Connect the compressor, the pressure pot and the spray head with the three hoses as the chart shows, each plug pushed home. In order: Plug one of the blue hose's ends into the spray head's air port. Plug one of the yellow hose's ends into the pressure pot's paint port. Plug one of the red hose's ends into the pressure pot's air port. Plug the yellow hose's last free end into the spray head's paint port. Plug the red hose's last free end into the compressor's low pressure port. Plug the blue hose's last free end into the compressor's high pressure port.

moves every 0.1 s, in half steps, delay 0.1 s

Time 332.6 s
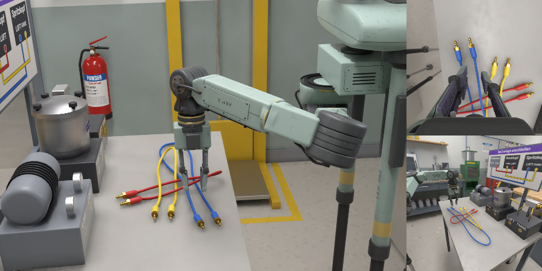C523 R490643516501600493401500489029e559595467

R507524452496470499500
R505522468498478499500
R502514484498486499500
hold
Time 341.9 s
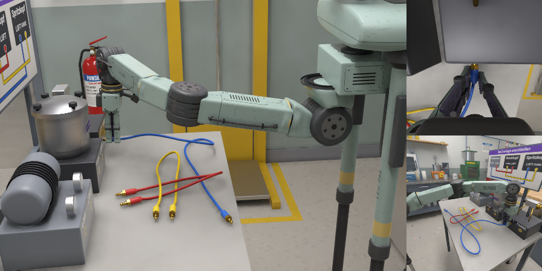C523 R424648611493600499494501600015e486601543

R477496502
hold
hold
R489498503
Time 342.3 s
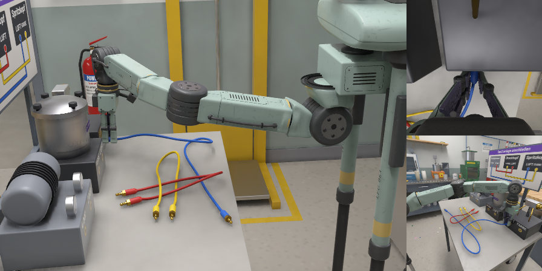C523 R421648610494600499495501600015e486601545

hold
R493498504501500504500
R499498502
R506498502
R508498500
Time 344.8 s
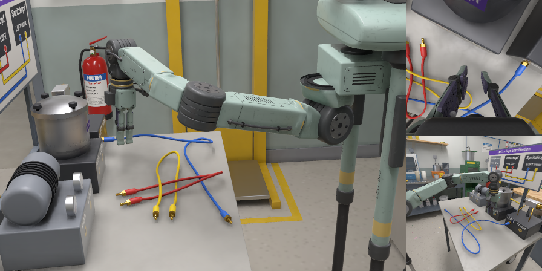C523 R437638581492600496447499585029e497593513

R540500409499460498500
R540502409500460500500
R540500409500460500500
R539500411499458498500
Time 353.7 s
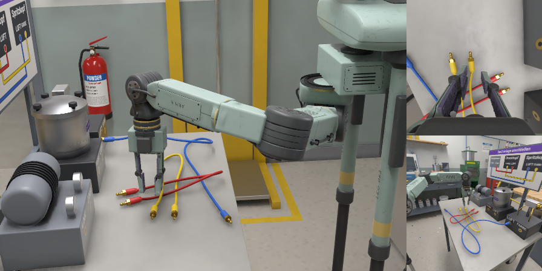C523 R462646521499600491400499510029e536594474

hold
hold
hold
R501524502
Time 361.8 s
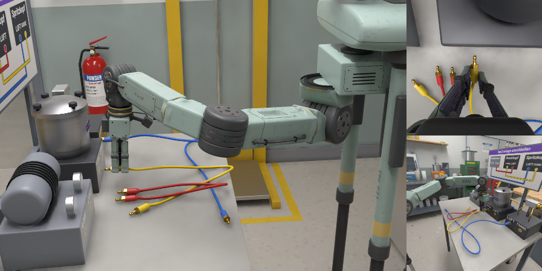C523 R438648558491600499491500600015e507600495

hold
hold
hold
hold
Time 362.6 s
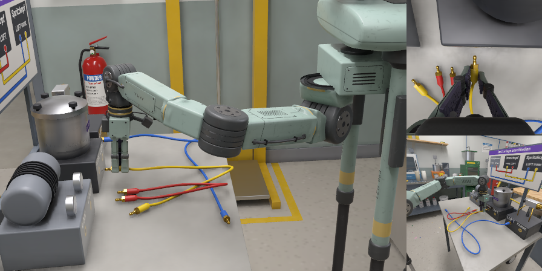C523 R438648558491600499491500600015e507600495

hold
hold
hold
hold
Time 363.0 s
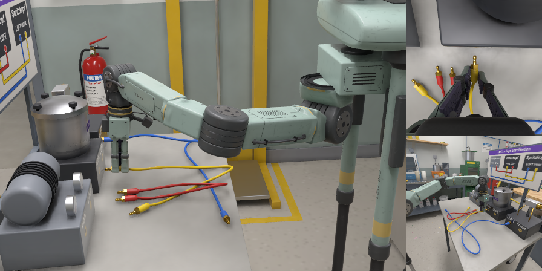C523 R438648558491600499491500600015e507600495

R498500499
R488500499
R478498498
R475498499
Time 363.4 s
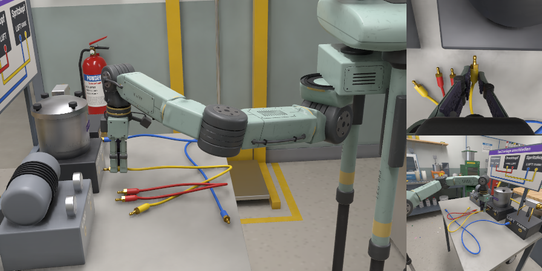C523 R436648558491600499491500600015e506600496

R479500500
hold
hold
R498498501
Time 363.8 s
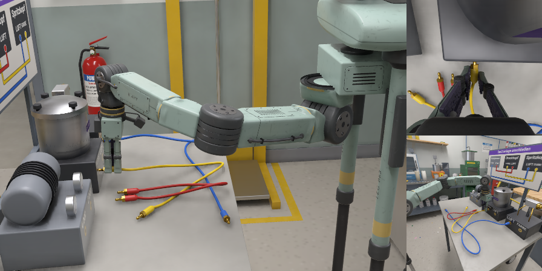C523 R433648558491600499491500600015e504600498

hold
hold
hold
R491500502
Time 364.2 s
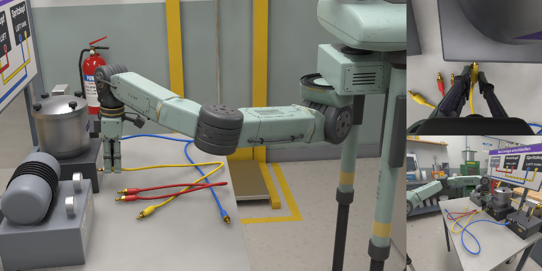C523 R433648558491600499491500600015e504600498

R484500500
R477500500
R477500500
R481500501
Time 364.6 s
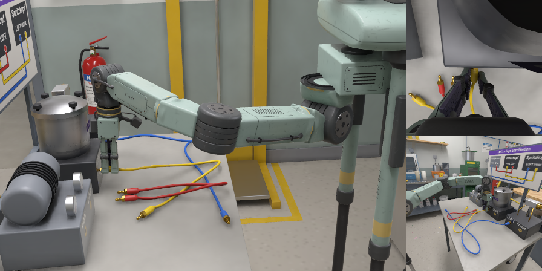C523 R431648557492600499491500600015e503600499

hold
hold
hold
hold
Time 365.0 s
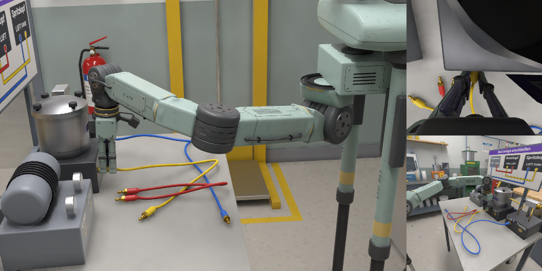C523 R430648557492600499491500600015e503600500

hold
R498500501
R504500501
hold
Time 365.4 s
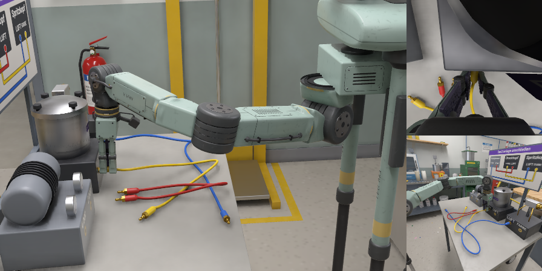C523 R430648557491600499491500600015e503600500

R504498501
R504498501
hold
hold
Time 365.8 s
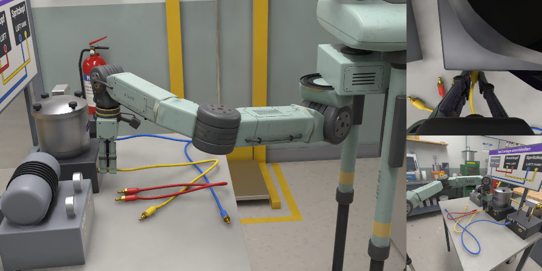C523 R430648557491600499491500600015e503600499

hold
hold
hold
hold
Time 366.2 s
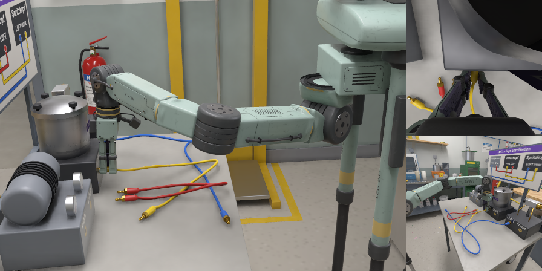C523 R430648557490600499491500600015e503600499

hold
hold
hold
hold
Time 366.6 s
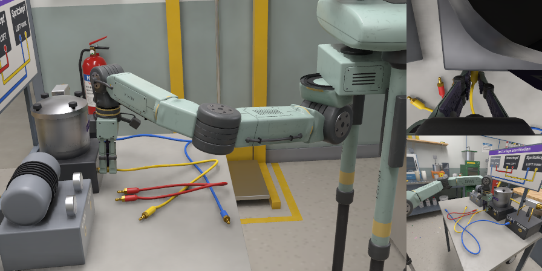C523 R430648557490600499491500600015e503600499

hold
R504498501501500498514
hold
R504498501500500500500
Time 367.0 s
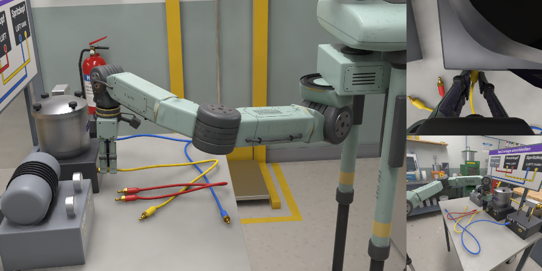C523 R430648557491600499491500600018e503600499

hold
hold
hold
R502492499
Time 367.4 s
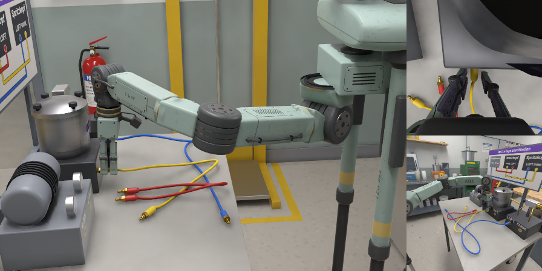C523 R430648557491600499491500600029e504600499

R506468500
R519450491500498500500
R543450473500496500500
R562472457500494500500e548494447
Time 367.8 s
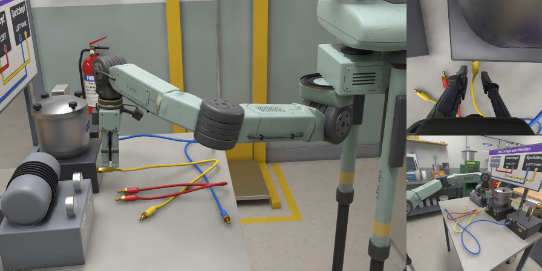C523 R433641556491600499490500599029e505597499

R569506447500494500500
R559534452500494500500
R539548465501494498500
R522542481
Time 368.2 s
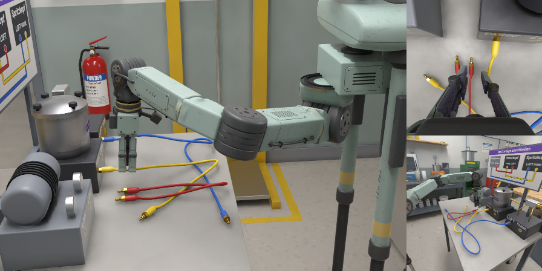C523 R446643547490599499486500599029e515598487

R508524494499498498500
hold
hold
R500500500
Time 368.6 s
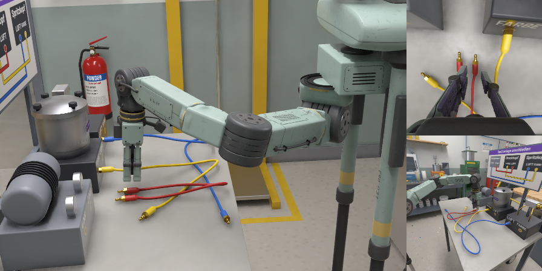C523 R447647545491600498484500599029e518601484

hold
hold
hold
hold
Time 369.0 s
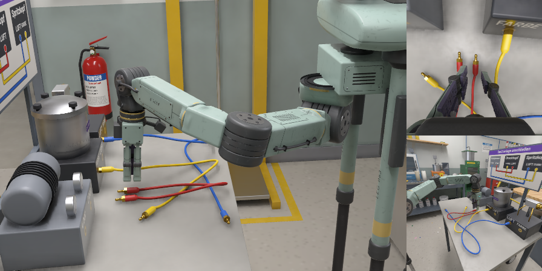C523 R447647545491600498484501599029e518601484

hold
hold
R501524502502502501500
R501548504
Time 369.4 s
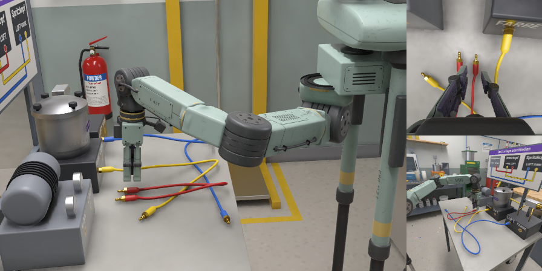C523 R447648545491600498484500599029e518601484

R501558502500502500500
R499550502500502500500
R500528500
hold
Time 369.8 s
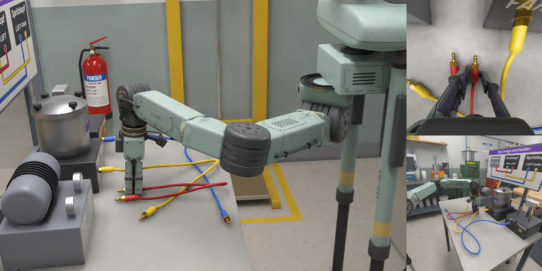C523 R448658546491600499486500599029e517606483

hold
hold
hold
hold
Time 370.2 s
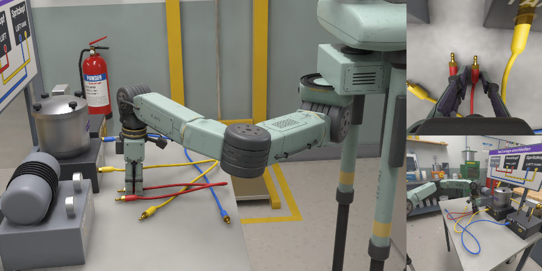C523 R448659546491600499486500599029e518607483

hold
hold
hold
hold
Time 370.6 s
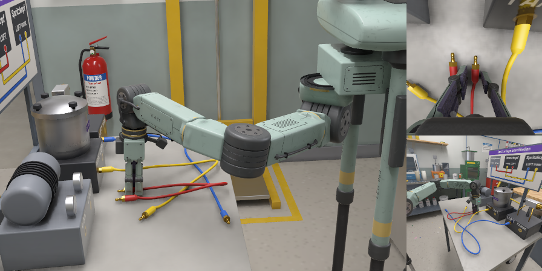C523 R448659546491600499486500599029e518607483

hold
hold
R500500500500500500471
hold
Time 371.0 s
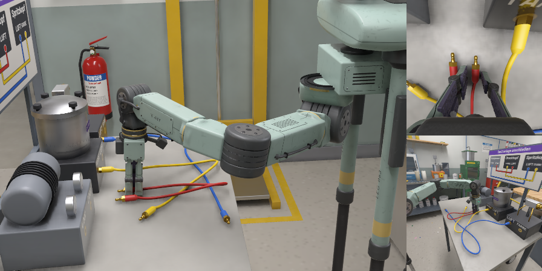C523 R448659546491600499486500599029e518607483

hold
hold
hold
hold
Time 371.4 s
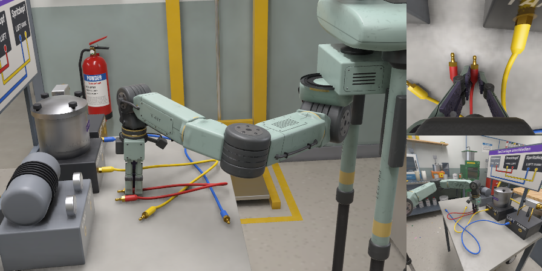C523 R448659546491600499486500599016e518607483

hold
hold
R500496500
R500480500
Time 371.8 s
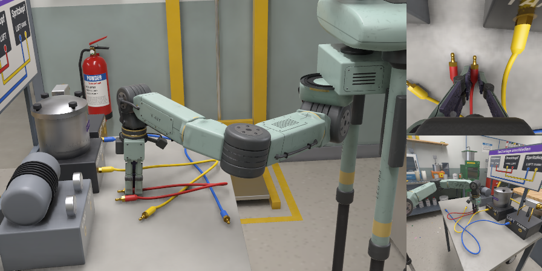C523 R448659546491600499486500599015e518607483

R499458502
R498434508
R496422515501502498500
R492430537
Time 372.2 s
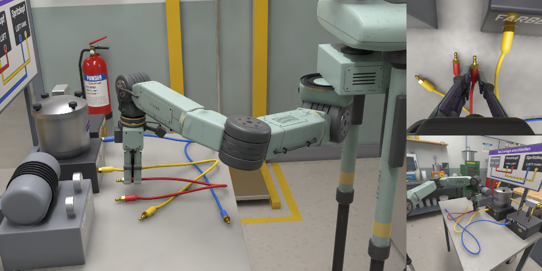C523 R447649547490600499486500599015e517603484

R487452553500502500500
R486474556500502500500
R489486545500502500500
R494494523500502500500
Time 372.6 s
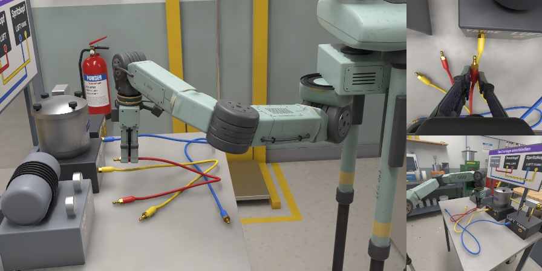C523 R445640557491600499488500599015e512596491

hold
hold
R500500500
R498500506
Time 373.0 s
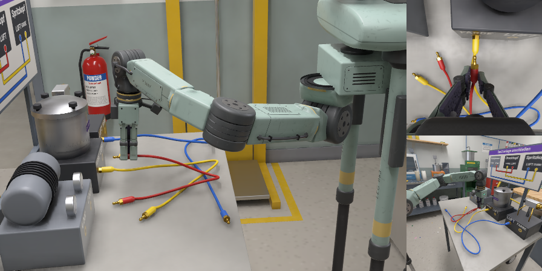C523 R444639558491600499489500599015e510596493

R493500531
R486504558501502498500
R482524580
R478542585500502500500
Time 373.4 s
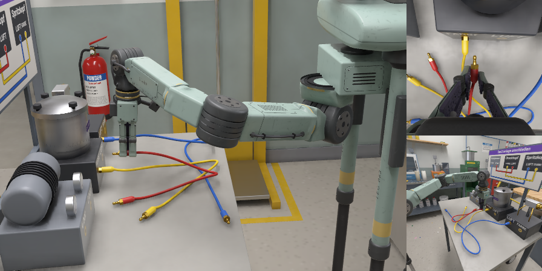C523 R442640566492600500489500599015e506596497

R470544569499502502500
R465534544
R477518516
R491506504
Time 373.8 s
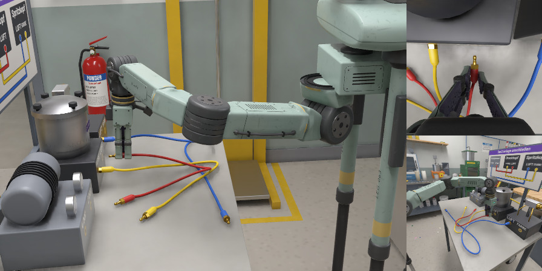C523 R436648579492600499490500600015e498598508

hold
hold
hold
hold
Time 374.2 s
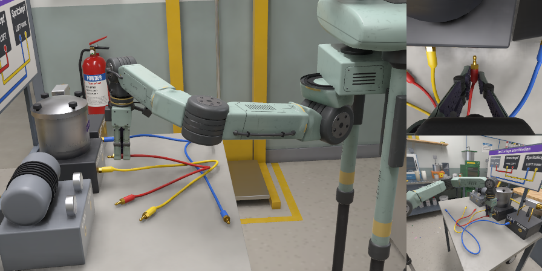C523 R436648579491600499490500600015e497599509

hold
R489500501
R477500500500502500500
R475500499
R477500500
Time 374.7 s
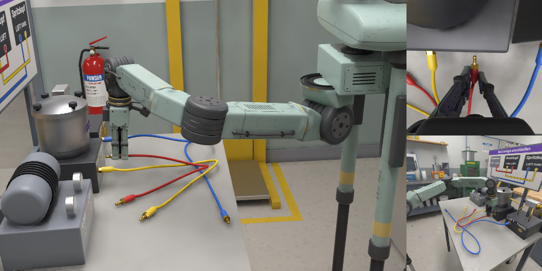C523 R434648579491600499491500600015e497599510

R480500498500500500500
R479500500
R477500500
R479500500
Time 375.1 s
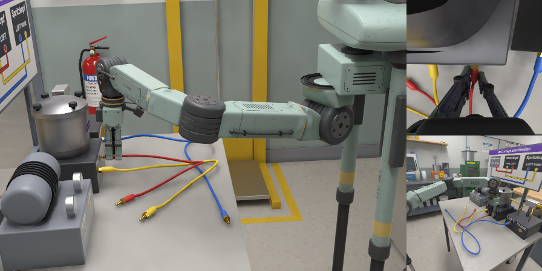C523 R430648578492600499491500600015e495599513

R482500499
hold
hold
hold
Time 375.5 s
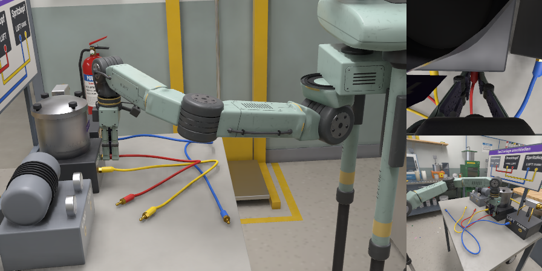C523 R428648578493600499491500600015e494600514

R498500501
R504500501
hold
R504498501
R504498501
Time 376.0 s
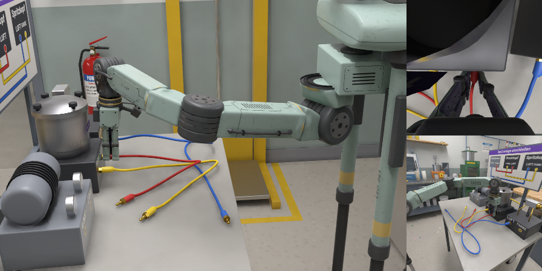C523 R428648578491600499491500600015e495599513

hold
R504498501500500500514
hold
hold
hold
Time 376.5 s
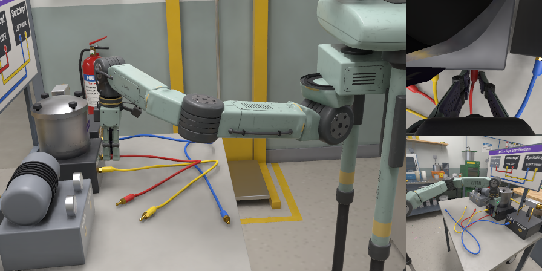C523 R429648578491600499491500600022e495599513

R502496499
R507470498500498500500
R515446492500492500500
R529446463500480500500
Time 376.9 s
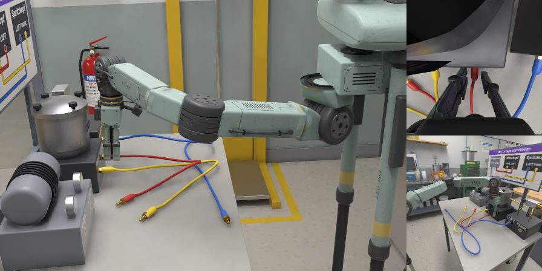C523 R429646578491600499491500600029e495598513

R543464429500468500500
R549484406500460500500
R550496404501460498500
R550500402501460498500
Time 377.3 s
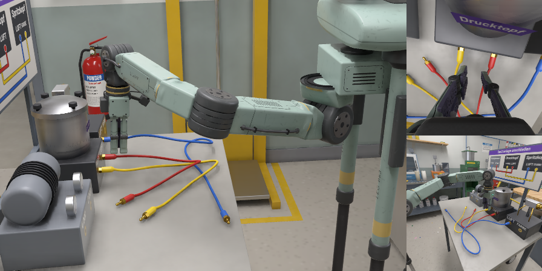C523 R437637566491600498471499596029e503593502

R551500400499460498500
R551500400499460498500e568502434
R551502400499460498500e572504437
R551504400501460498500
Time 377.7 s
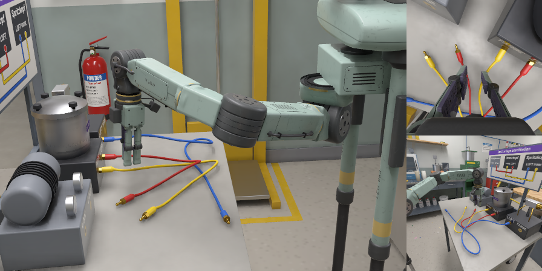C523 R447637546492600495445500584029e517593488

R549506406500460500500
R543520414498460499500
R538536425499460498500
R525544449501468498500
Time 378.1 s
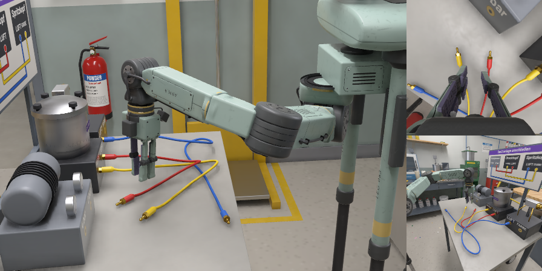C523 R457639526493600493423499564029e532594476

R517544467500476500500
R508528486498486499500
hold
R500502500
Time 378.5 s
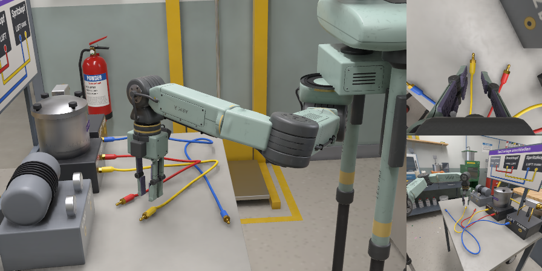C523 R461647518495600492413500549029e539597473

hold
R500504500500502500500
R502524499502508501500
R505548495502514499500
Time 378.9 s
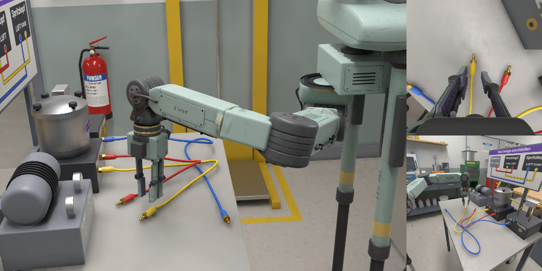C523 R461648518495600492413500549029e538597473

R505556495501512498500
R501548496500508500500
R501528498
hold
